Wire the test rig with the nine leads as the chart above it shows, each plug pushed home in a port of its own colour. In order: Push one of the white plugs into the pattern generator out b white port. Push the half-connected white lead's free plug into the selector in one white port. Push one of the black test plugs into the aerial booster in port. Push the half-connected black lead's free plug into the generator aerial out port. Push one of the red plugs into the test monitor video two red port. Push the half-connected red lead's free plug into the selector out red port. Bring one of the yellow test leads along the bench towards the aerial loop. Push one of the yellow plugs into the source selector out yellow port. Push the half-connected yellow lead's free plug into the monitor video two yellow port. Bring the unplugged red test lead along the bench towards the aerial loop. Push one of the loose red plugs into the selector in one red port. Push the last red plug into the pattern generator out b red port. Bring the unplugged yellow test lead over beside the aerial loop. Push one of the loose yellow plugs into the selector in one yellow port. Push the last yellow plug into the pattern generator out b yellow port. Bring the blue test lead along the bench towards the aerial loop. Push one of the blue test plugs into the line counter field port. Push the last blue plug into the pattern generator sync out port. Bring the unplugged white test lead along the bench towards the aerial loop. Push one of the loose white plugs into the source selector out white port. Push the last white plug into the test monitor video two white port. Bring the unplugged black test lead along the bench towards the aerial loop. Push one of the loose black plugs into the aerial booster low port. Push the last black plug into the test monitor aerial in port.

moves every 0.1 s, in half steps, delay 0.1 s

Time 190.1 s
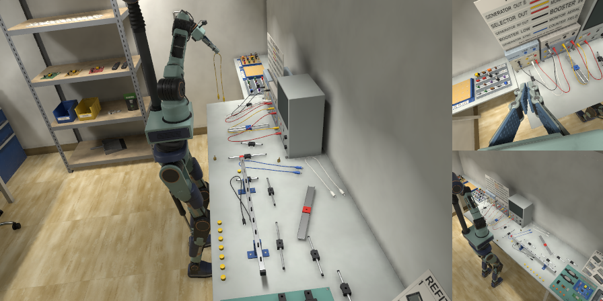C533 R469647769564577495493500400003e432590685

R502500499e530516505
R502512499e524514504
R502524499
R502532499
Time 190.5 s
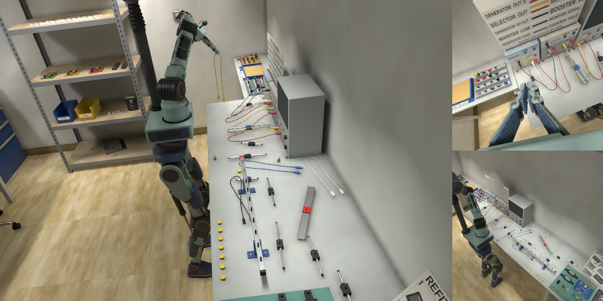C533 R469648769564577495493499400003e438593686

R502534501
R504534501
R504534499502502499500
R502534499
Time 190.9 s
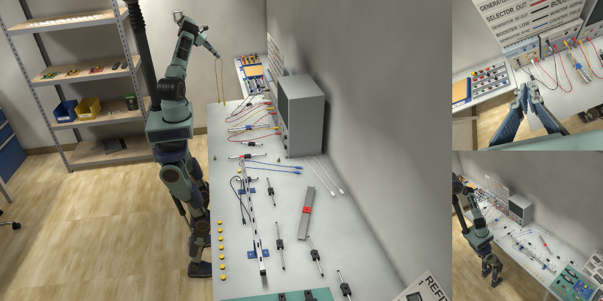C533 R470656769564576495493499400003e440595686

R501534498
R501534479
R499532455
R495534427e534454454
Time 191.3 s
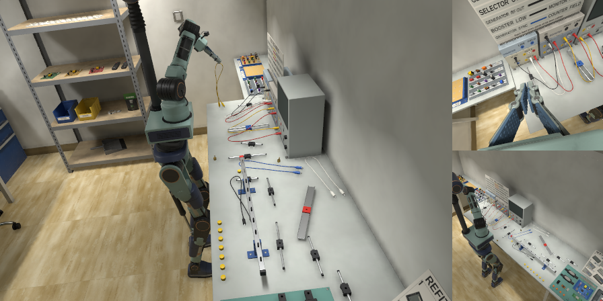C533 R470664766565576495492500400003e442595686

R493540409e535450445
R492552399e528452447
R490560397e519460454
R490568399e515470461
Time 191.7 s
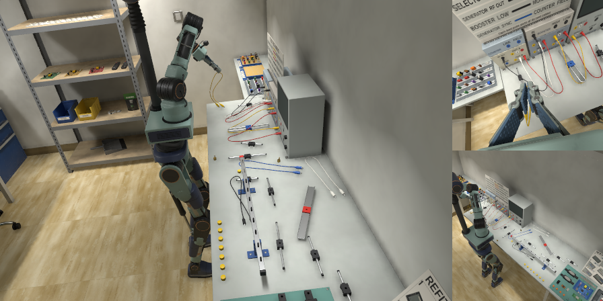C533 R469673746565576496492501400003e448584675

R492572399e513478470
R493576401
R492578407499500502500
R491582409
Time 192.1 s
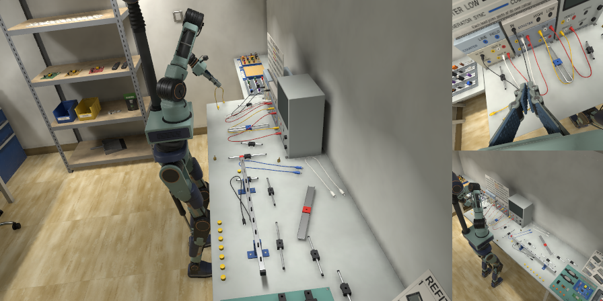C533 R467689724565576495492501400003e451579668

R492584413
R493590417e516528521
R494590421e518540530
R495568441e513534526
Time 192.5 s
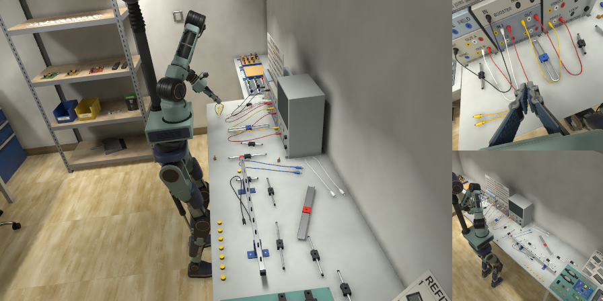C533 R466708705564576495492500400003e452581670

R495540466
R496528478
R499526482e513522511
R498528478498500501500e553548507
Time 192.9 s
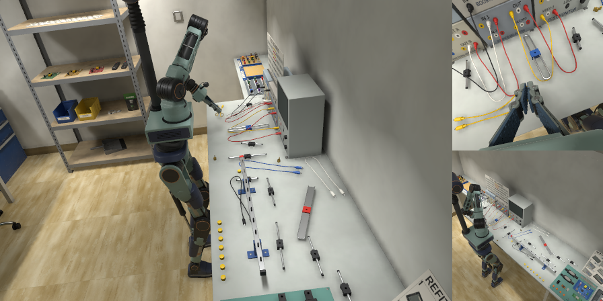C533 R465718697564577495492500400003e454587675

R498528478e610590492
R501528479e652642471
R502534475502500499500e646676458
R503548462e614688452
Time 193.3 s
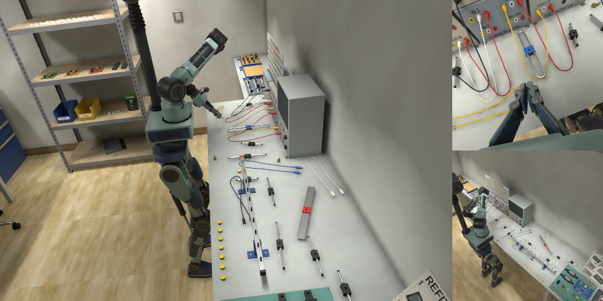C533 R464724692563577494492499400003e476606673

R498552459501500498500e572664459
R496540468501500498523e534606473
R497524480e515556486
R500510492
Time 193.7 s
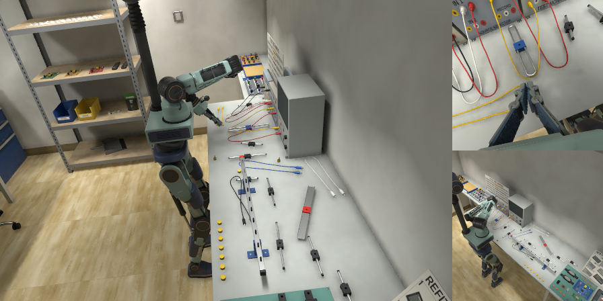C533 R464733685564577495492500400006e493639664

hold
hold
hold
hold
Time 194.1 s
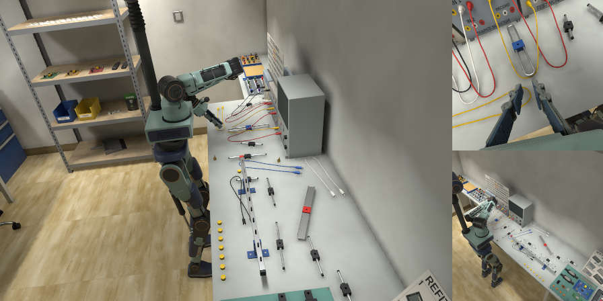C533 R464734684564577495492500400026e493641663

hold
R500480500
R500458500501500502500e504452493
R502434499501500510500e513414470
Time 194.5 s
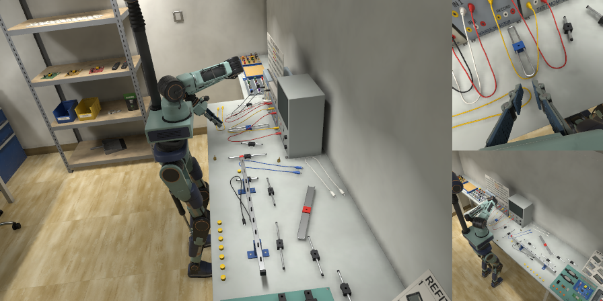C533 R464731684564577495492500400026e494640663

R500416500502500522500e526408431
R500406500503500536500e545420379
R501404502502500547500e550442344
R502402501503500551500e538464337
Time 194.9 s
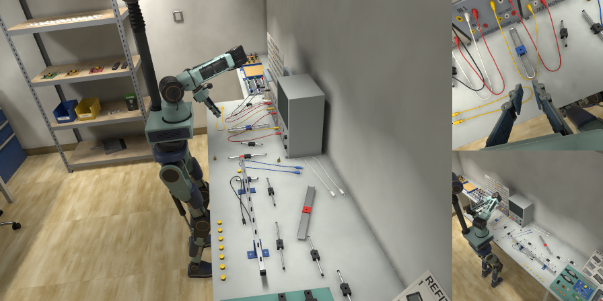C533 R463713684547588497492500400026e499622648

R501402502503500553500e527488348
R501414502504500547500e517508382
R501426504504500540500e509518417
R501448504501500529500e506518451
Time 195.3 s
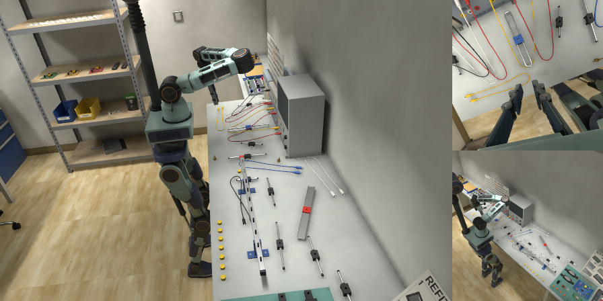C533 R463693685513599499493500400026e506618617

R501464502501500520500e503514470
R499482502
R500494500
hold
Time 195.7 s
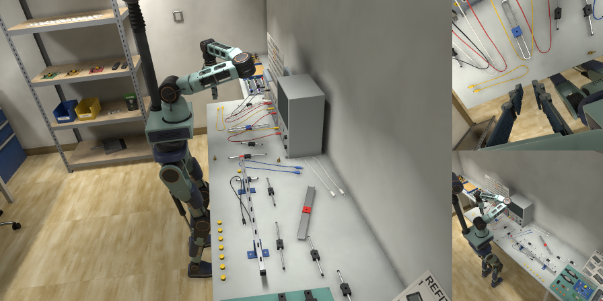C533 R463686685500600500493500400026e507621609

hold
R501500502
R499502504501500502500
R499506511502498501500e498492501
R501510518504494501500e497486503
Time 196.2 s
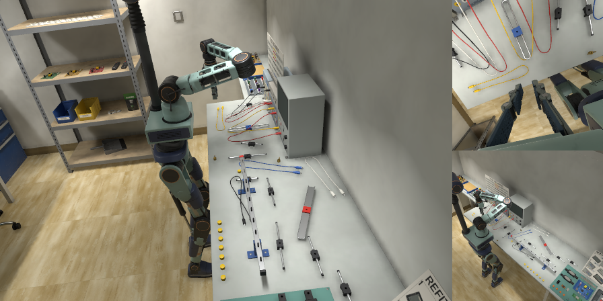C533 R463686686500600500493500400026e507621610

R500512525506490500500e495478503
R500518533508488500500e493472506
R504520538510486499500e489464507
R507522544512484499500e487460507
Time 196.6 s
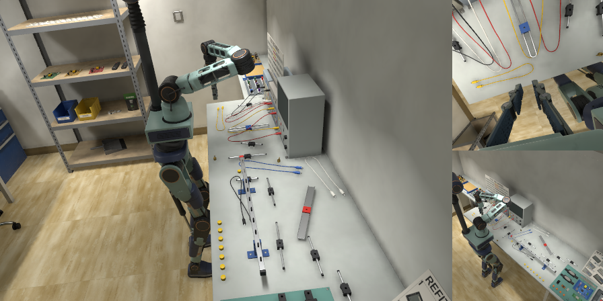C533 R463689691500600504499504400026e506616611

R513524548516482498500e485456504
R518526553517480495500e481452507
R524524554519478493500e478448510
R535520557522474490500e473442507
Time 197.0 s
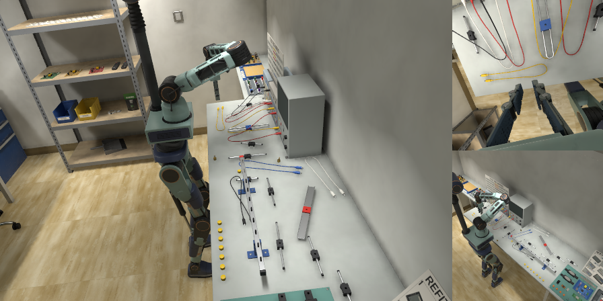C533 R466695701500599515512514402026e502607614

R546514558524472488500e469440508
R554508558525470483500e463438510
R560500557528466480500e459436509
R537496554529464484500e458440515
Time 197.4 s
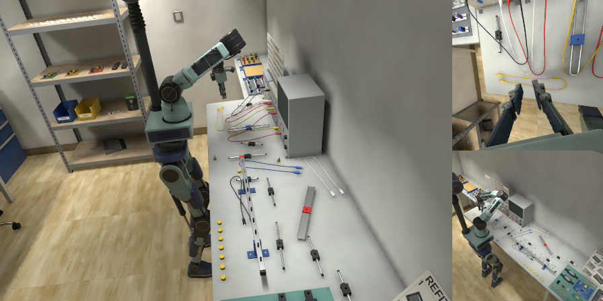C533 R475698714504595531534528410026e495594617

R489500552527464493500e460450529
R451502550527466499500e461458539
R442498546527464501500e457458542
R446490537527464501500e453458541
